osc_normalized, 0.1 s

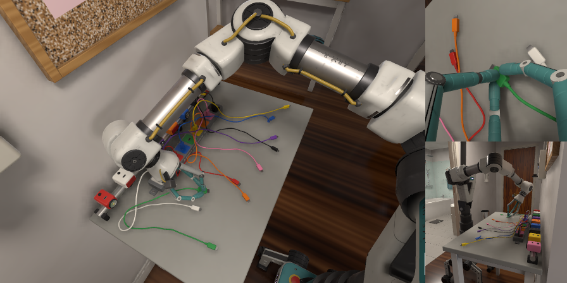R 481 -55 39, -48 -26 -84, 74 39 -55, 6, tips 0 -2 198, 12 4 199, -13 5 199. Base. Camera 277 201 681, 32 -53 -79, -88 -47 -4

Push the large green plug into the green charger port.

[0.027, 0.010, 0.012, 0.046, -0.093, -0.055, 1.00, 0.000, 0.000, 0.000, 0.000, 0.000, 0.000, 0.000, 0.000, 0.000, 0.000, 0.000, 0.000]
